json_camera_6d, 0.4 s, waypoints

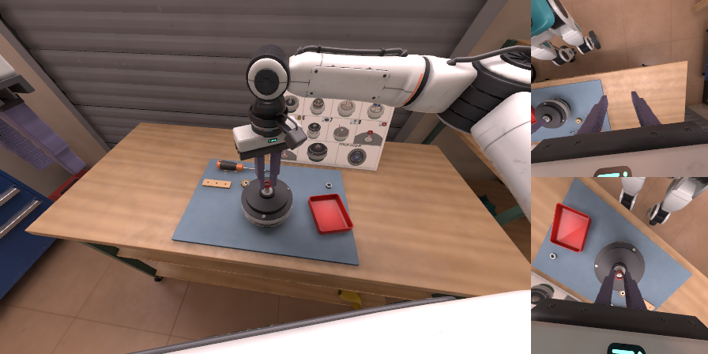R 4 13 461, 0 65 76, -94 26 -23, 22. L -367 -25 311, 0 65 76, -99 -10 8, 56. Base. Head -8 49. Camera 509, 0 -66 -75
{"right": {"position": [0.004, 0.013, 0.461], "rotation": [0.353, 0.709, -0.611, -0.936, 0.265, -0.233], "gripper": 0.022}, "left": {"position": [-0.367, -0.025, 0.311], "rotation": [-0.129, 0.749, -0.649, -0.992, -0.100, 0.082], "gripper": 0.056}, "base": [0.000, 0.000, 0.000], "head": [-0.143, 0.855]}

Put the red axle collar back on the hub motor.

{"right": {"position": [0.004, 0.019, 0.467], "rotation": [0.352, 0.709, -0.611, -0.936, 0.265, -0.233], "gripper": 0.019}, "left": {"position": [-0.367, -0.025, 0.311], "rotation": [-0.129, 0.749, -0.649, -0.992, -0.100, 0.082], "gripper": 0.056}, "base": [0.000, 0.000, 0.000], "head": [-0.143, 0.855]}
